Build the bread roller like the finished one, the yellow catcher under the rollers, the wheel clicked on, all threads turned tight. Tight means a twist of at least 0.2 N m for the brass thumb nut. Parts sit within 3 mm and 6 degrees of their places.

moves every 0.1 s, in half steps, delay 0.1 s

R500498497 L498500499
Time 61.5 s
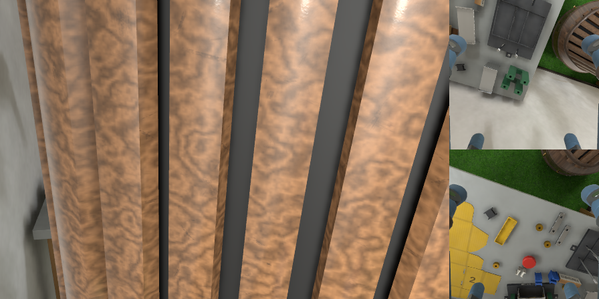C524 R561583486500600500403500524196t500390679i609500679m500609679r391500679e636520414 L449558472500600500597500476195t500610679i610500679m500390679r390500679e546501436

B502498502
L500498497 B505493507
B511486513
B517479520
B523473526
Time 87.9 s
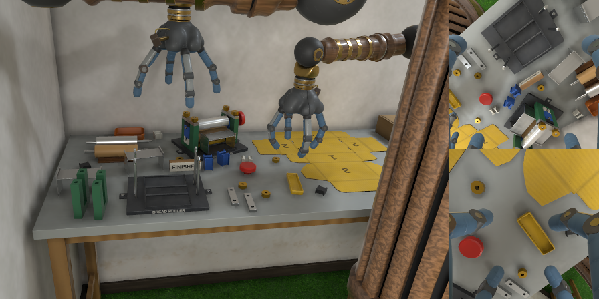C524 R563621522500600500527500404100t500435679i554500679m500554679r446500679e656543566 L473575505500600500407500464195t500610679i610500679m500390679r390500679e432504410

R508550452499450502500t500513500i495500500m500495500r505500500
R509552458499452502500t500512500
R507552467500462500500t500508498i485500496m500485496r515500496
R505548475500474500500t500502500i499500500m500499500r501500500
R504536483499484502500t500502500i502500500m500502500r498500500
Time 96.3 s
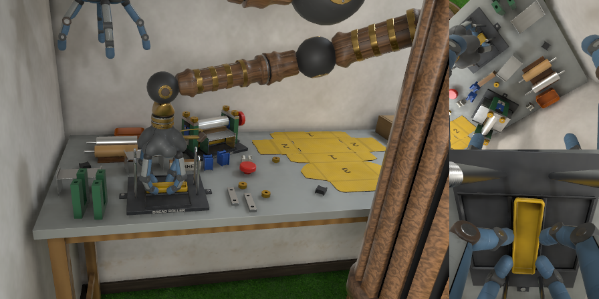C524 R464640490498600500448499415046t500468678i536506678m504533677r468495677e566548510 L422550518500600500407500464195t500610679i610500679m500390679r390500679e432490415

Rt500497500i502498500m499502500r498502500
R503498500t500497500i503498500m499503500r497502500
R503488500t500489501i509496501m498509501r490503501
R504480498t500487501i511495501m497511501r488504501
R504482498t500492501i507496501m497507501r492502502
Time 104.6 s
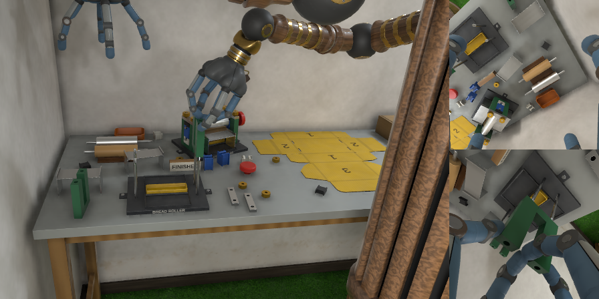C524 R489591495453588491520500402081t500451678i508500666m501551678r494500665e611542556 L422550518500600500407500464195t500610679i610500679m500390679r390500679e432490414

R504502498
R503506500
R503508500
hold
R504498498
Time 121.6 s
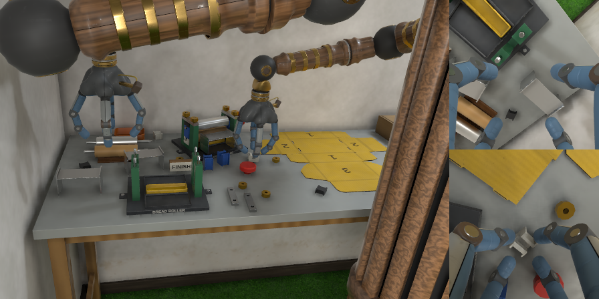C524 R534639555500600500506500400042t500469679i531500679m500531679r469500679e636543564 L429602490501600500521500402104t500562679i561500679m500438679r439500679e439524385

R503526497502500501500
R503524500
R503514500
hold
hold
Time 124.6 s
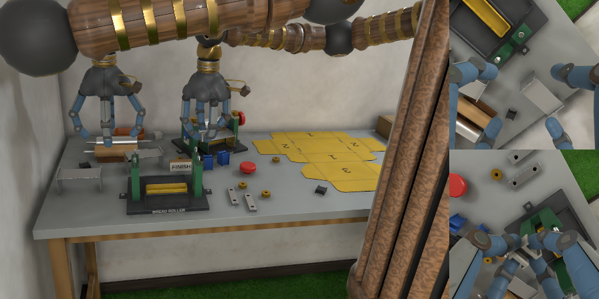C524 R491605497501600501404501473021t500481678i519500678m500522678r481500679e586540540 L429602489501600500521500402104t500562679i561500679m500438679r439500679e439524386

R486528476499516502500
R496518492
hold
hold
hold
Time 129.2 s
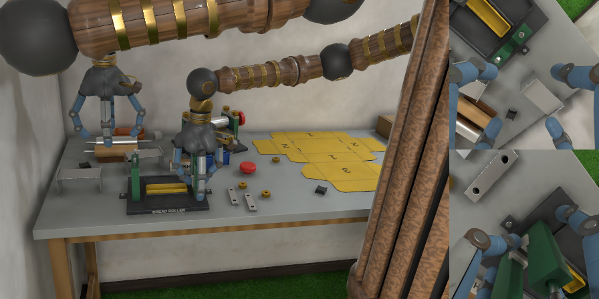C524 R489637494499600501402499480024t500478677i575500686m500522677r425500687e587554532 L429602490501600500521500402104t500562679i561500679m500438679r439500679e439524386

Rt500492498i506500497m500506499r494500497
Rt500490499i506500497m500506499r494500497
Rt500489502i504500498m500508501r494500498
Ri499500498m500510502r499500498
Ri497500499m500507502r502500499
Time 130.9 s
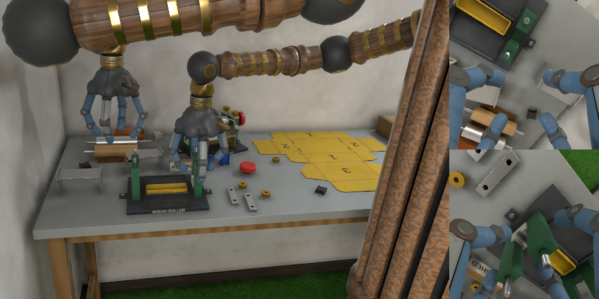C524 R489618495498600501402498480055t500463679i567500679m500537679r432500679e586546537 L432608507500600494478494403067t500543679i543500679m500456679r457500679e434523407

R516406547500500497500e506454531 L518530598491572498500t500488500i488500500m500512500r513500500
R524430577 L517530599491570498500t500488500i488500500m500512500r513500500
R528462601 L515530601493570496500t500488500i487500500m500512500r513500499
R531484611 L518530601493570496500t500488500i487500500m500513500r514500499e522502627
R532494612 L517530599492570494500t500490500i488500500m500512500r506500500e531500629
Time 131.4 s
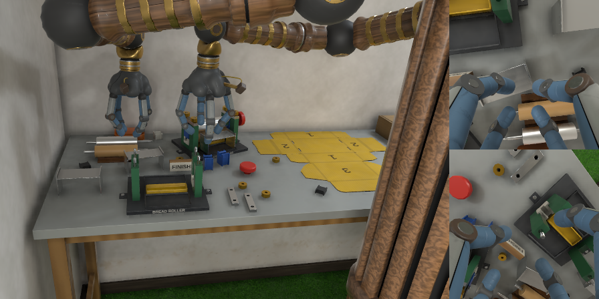C524 R494602514499600501402499480055t500463679i567500679m500537679r433500679e595539548 L435616532498599487426490434034t500526679i527500679m500472679r475500679e437523442

R532496609500500497500 L517530599491570492500t500495500i493500499m500506499r506500500
R528496601e534486525 L515530598491570492500t500497499i495500498m500505498r505500498
R525496586e525486520 L516530596492570491500t500491496i487500493m500514493r515500493
R520496563e517490514 L516528591492566491500t500497499i496500498m500504498r504500498
R512498539e508494506 L513524581492558491500t500495497i491500496m500508496r508500496
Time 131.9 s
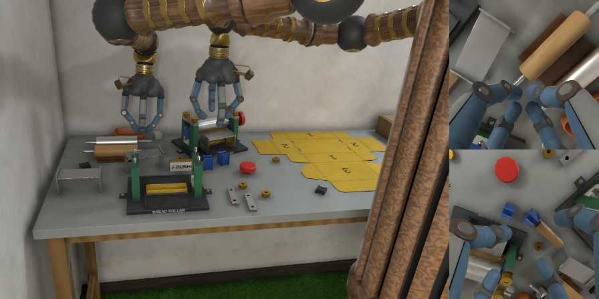C524 R501602542500600500402500480055t500463679i567500678m500537679r433500679e605536555 L439625559496598478400495495007t500514677i512500676m500487676r488500676e452526477

R508498519 L510516560495542493500t500504502i505500503m500495503r494500503
L508510538497528497500m500496503
L504504514500514500500t500503502
hold
hold
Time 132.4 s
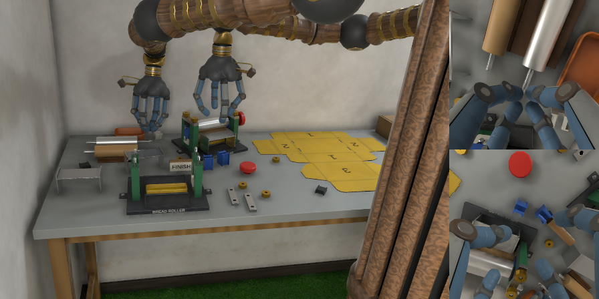C524 R502602546500600500402500480055t500463679i567500678m500537679r433500679e605535556 L440629571495597475403501525014t500517679i516500678m500483679r483500678e462528489

hold
Lr493500500
hold
Lr493500500
Lr491500501
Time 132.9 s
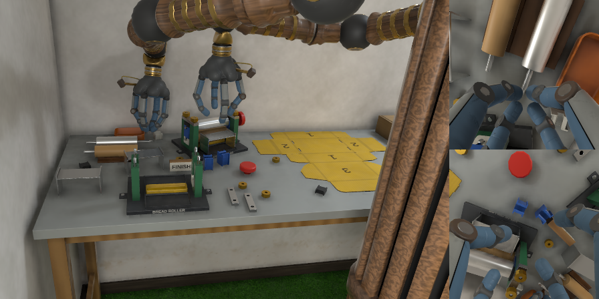C524 R502602546500600501402501480055t500463679i567500678m500537679r433500679e605535556 L440629571494597476403500524015t500517679i517500678m500483679r477500678e461528489

Lr490500501
Lr490500501
Lr489500502
Lr488500502
Lr487500502
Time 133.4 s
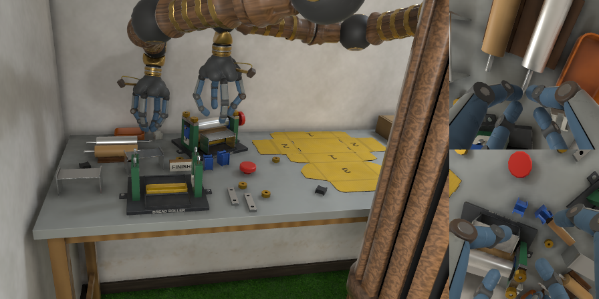C524 R501602545500600501402501480055t500463679i567500678m500537679r433500679e605535556 L440629571494597476403500524015t500517679i517500678m500483679r463500680e461528489

Lr488500501
Lr488500501
Lr487500500
Lr493500498
Lr487500500
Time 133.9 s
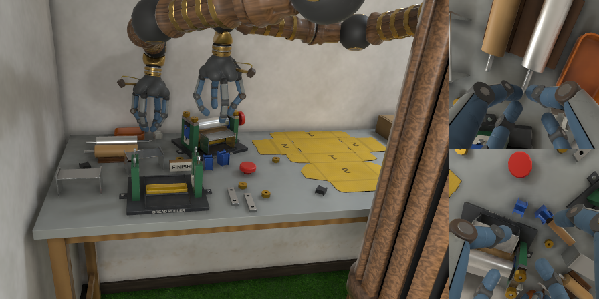C524 R501602545500600501402501480055t500463679i567500678m500537679r433500679e605535556 L440629571494597476403500524015t500517679i517500678m500483679r444500682e461528489

Lr486500500
Lr485500500
Lr487500499
Lr487500498
Lr488500498
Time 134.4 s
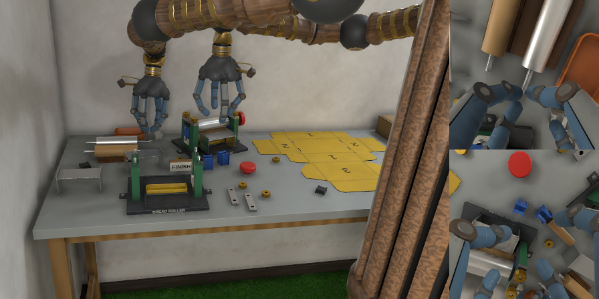C524 R501602545500600501402501480055t500463679i567500678m500537679r433500679e605535556 L440629571494597476403500524015t500517679i517500678m500483679r424500680e461528489

hold
hold
hold
L503502500r499500500
L504506501502500501500
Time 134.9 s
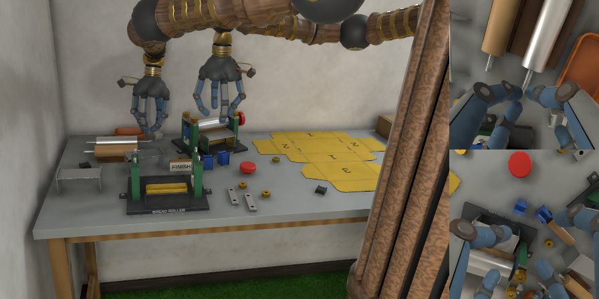C524 R501602545500600501402501480055t500463679i567500678m500537679r433500679e605535556 L440630571494597476403500524015t500517679i517500678m500483679r416500679e462529489

L504508501
L503508500
L504510498
L504512498
L503510497
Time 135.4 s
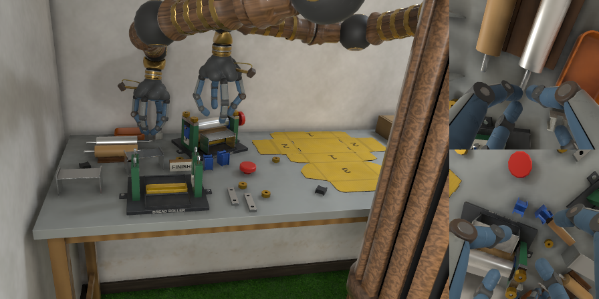C524 R501602545500600501402501480055t500463679i567500678m500537679r433500679e605535556 L440633572494597476403500524015t500517679i517500678m500483679r416500679e463531490

L503506497
L504502498
L504500498
Lr499500500
hold
Lr498500499
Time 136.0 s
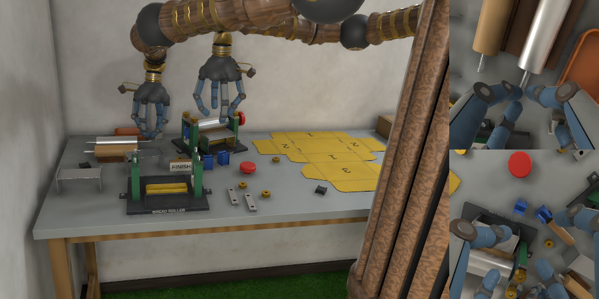C524 R502602545500600501402501480055t500463679i567500678m500537679r433500679e605535556 L440635572494597476403500524015t500517679i517500678m500483679r416500679e464532490

L503500497
L504502495
L503502487r498500500
L502500476r498500501
L503500468r499499502
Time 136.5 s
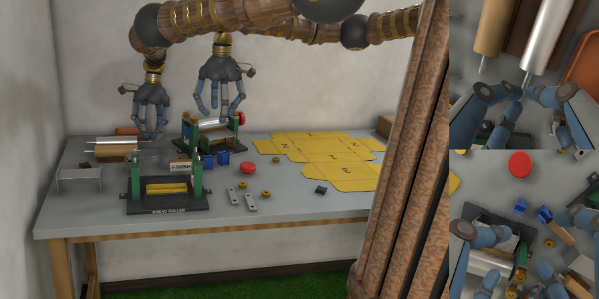C524 R502602545500600501402501480055t500463679i567500678m500537679r433500679e605535556 L440635569494597477403500524015t500517679i517500678m500483679r413500678e461532487

L504500464r502499502
L504500464r505499502e487498481
L502500466r508499502
L503500468r508499501
L504500470497500500500r507499499
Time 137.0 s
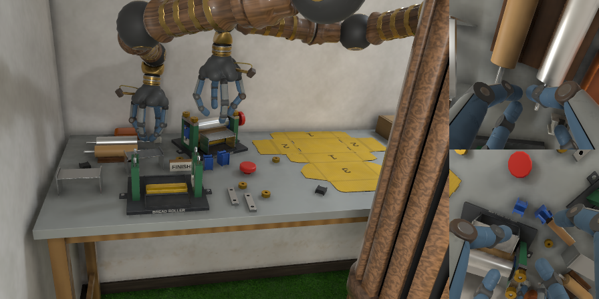C524 R502602545500600501402501480055t500463679i567500678m500537679r433500679e605535556 L440635561494597478403499524015t500517679i517500678m500483679r418499680e454531478

Lr503500498
Lr496501497
L503492497r489502497
L504486498r484502498
L503476500r490501500
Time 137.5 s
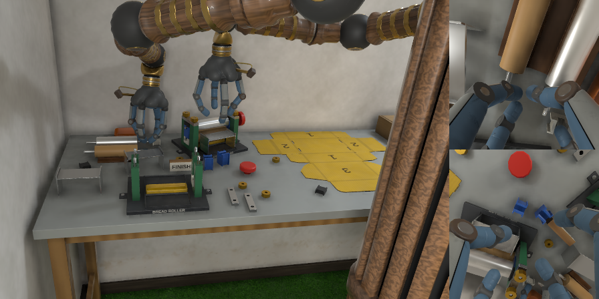C524 R501602546500600501402501480055t500463679i567500678m500537679r433500679e605535556 L441634559494597477403500524015t500517679i517500678m500483679r412501677e453530476

L501470498r500500501
L503478497r506499502
L504490498r507499501
Lr504499501
hold
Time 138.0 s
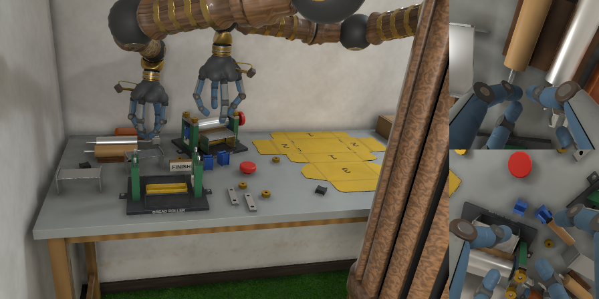C524 R501602545500600501402501480055t500463679i567500678m500537679r433500679e605535556 L440630559494597477403500524015t500517679i517500678m500483679r414500678e452528476

Lr513500500
Lr517500501
Lr507500503
Lr507500503
Lr507500503
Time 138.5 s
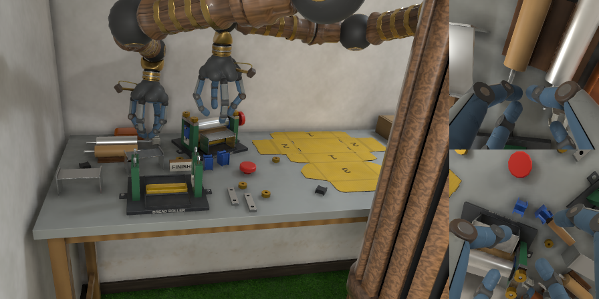C524 R501602545500600501402501480055t500463679i567500678m500537679r433500679e605535556 L441630559494597476403500524015t500517679i517500678m500483679r427500681e452528476

Lr507500503
Lr507500503
Lr507500502
Lr509500502
Lr510500501
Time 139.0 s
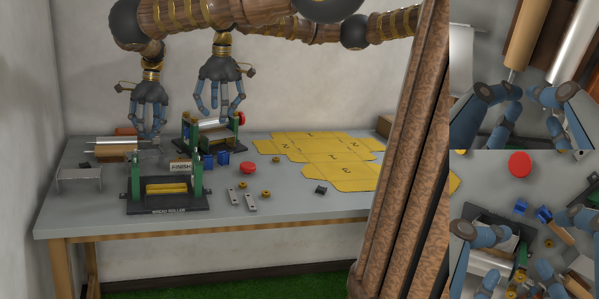C524 R501602545500600501402501480055t500463679i567500678m500537679r433500679e605535556 L441630559494597476403500524015t500517679i517500678m500483679r438500685e452528476

Lr511500500
Lr512500499
Lr512500499
Lr503500498
Lr511500499
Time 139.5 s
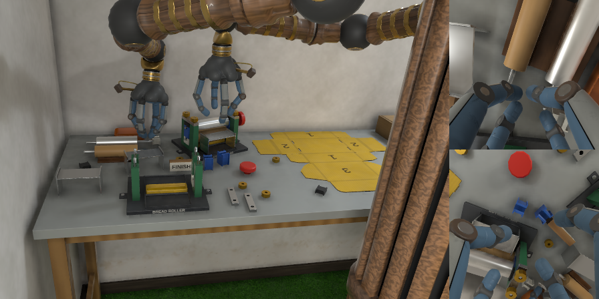C524 R501602545500600501402501480055t500463679i567500678m500537679r433500679e605535556 L441630559494597476403500524015t500517679i517500678m500483679r454500684e452528476

Lr510500499
hold
Lr511500498
Lr511500498
Lr511500498
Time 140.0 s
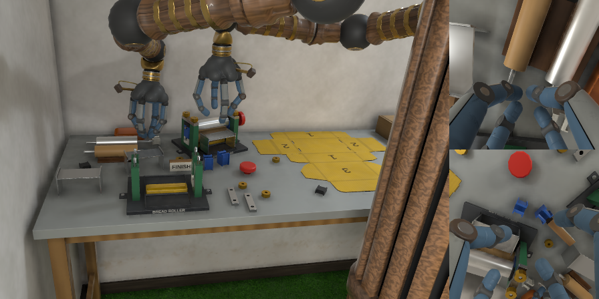C524 R501602545500600501402501480055t500463679i567500678m500537679r433500679e605535556 L441630559494597476403500524015t500517679i517500678m500483679r469500682e452528476

Lr511500497
Lr511500497
hold
Lr504500499
hold
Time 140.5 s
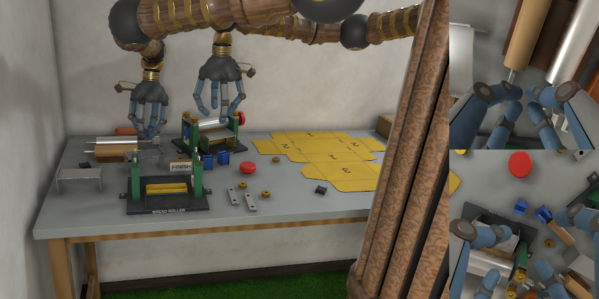C524 R501602545500600501402501480055t500463679i567500678m500537679r433500679e605535556 L441630559494597476403500524015t500517679i517500678m500483679r482500679e452528476

hold
L505492509506488502500t500506500i506500500m500494500r495500500
L509488523510474503500t500511500i512500500m500488500r489500500
L514486543517458504500t500512500i513500500m500487500r487500500e510502513
L518490556525446505500r491500500e510508513
L519508562526440500500e517524514
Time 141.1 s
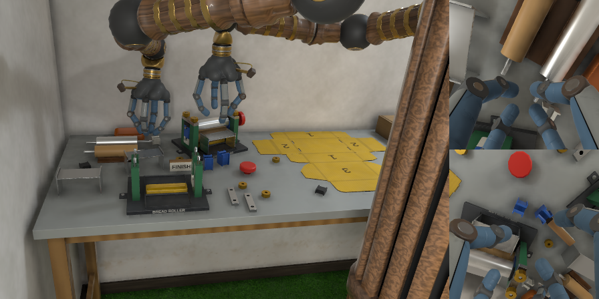C524 R501602545500600501402501480055t500463679i567500678m500537679r433500679e605535556 L442628567496599485400496500037t500529679i528500678m500472678r472500679e452529477

L517532555524444499500e522534518
L512540539518460500500
L508536522511476499500
L505520509
L504504501503498500500
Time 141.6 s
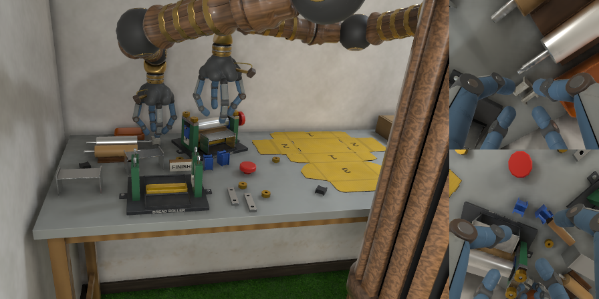C524 R501602545500600501402501480055t500463679i567500678m500537679r433500679e605535556 L445637579500600500407500462042t500530679i531500678m500469679r470500679e456536479

hold
hold
L503502500500510500500
L500510500500518500500
L500518500500514500500
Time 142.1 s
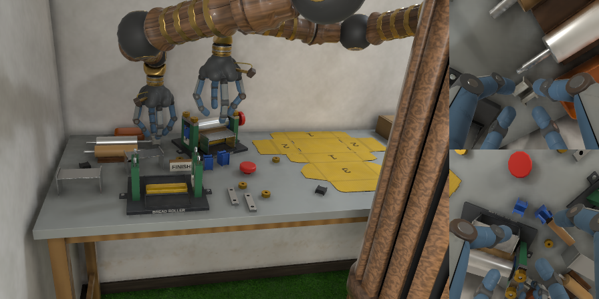C524 R501602545500600501402501480055t500463679i567500678m500537679r433500679e605535556 L445638579500600500406500466042t500530679i531500678m500469679r470500679e456536479

L503524500
L504524498
L503522497
L501512498
hold
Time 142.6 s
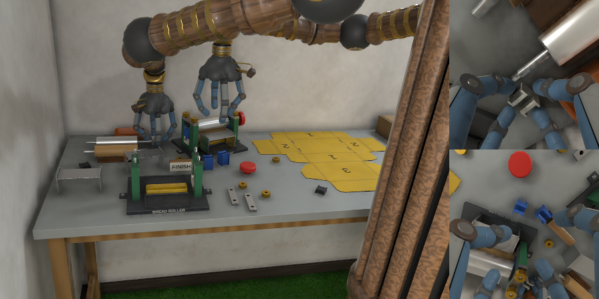C524 R501602545500600501402501480055t500463679i567500678m500537679r433500679e605535556 L445644579500600500404500470041t500530679i531500678m500469679r470500679e459540480

hold
Lt500498500i498500500m500502500r502500500
Lt500496500i496500500m500505500r505500500
Lt500495500
Lt500496500i496500500m500505500r505500500
Lt500496500i496500500m500505500r505500500
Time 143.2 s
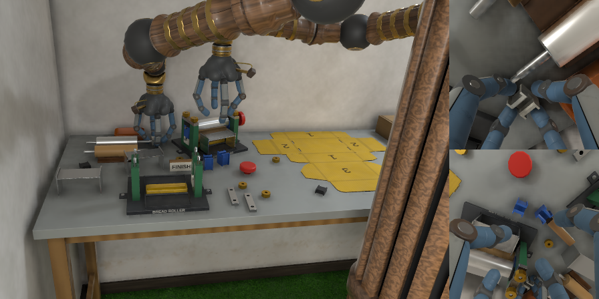C524 R501602545500600501402501480055t500463679i567500678m500537679r433500679e605535556 L445644579500600500405500470033t500526679i527500679m500473679r474500679e459540480

Lt500496500i496500500m500505500r505500500
Lt500496500i495500500m500505500r505500500
L503496497t500498500i495500500m500505500r505500500
L503480497t500501500i495500500m500500499r505500500
L501460496t500495498i494500497m500507497r506500497e492478504
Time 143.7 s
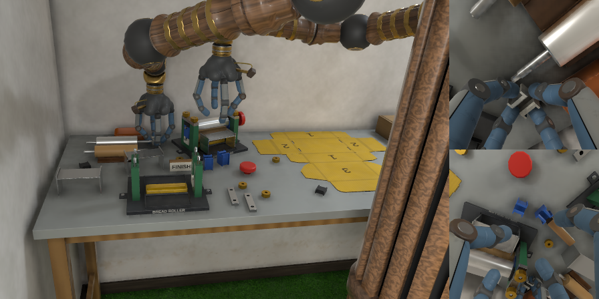C524 R502602545500600501402501480055t500463679i567500678m500537679r433500679e605535556 L445644579500600500405500470025t500522679i522500679m500478680r480500680e458539480

L501432483t500485492i481500489m500521488r519500488e474462484
L502412463499502502500t500477487i470500480m500532480r530500479
L503418430t500475485i467500477m500535476r534500476
L505436400498504499500t500476485i467500477r533500477e443472406
L503448386e447478397
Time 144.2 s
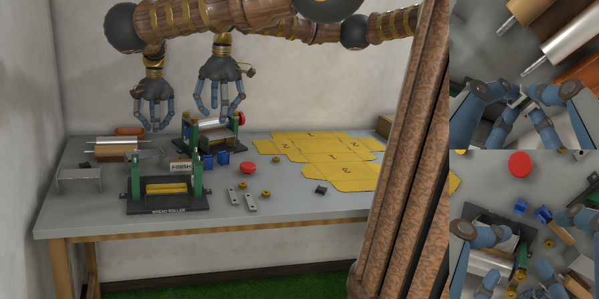C524 R502602545500600500402501480055t500463679i567500678m500537679r433500679e605535556 L445626568499600501404499471021t500520678i520500678m500479678r482500678e444529462

L504454382500504497500e456482393
L504458382e463478391
L504460379497504497500e470476395
L504458379
L504458379498504499500
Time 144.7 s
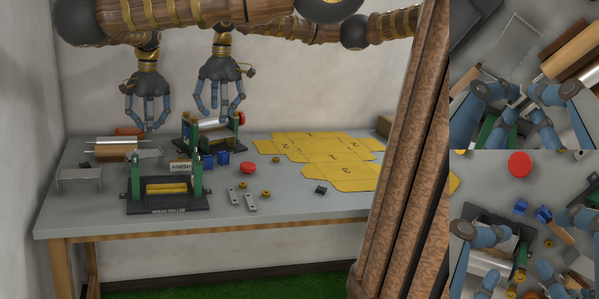C524 R501602545500600500402501480055t500463679i567500678m500537679r433500679e606536556 L446614536499600501403499475021t500520678i520500678m500479678r482500678e434522430

L503458380498504499500e490472393
L504460379497504497500
L504462379497504497500
L504470382
L504494392498504499500e516486405
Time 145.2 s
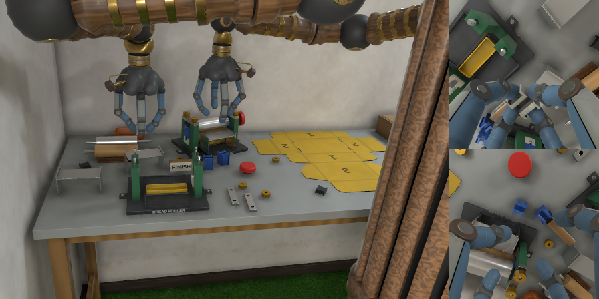C524 R501602545500600500402501480055t500463679i567500678m500537679r433500679e605536556 L446604504499600501402500478021t500520678i520500678m500479678r482500678e434515397

L504518407
L502530437
L503530468
L502518488
hold
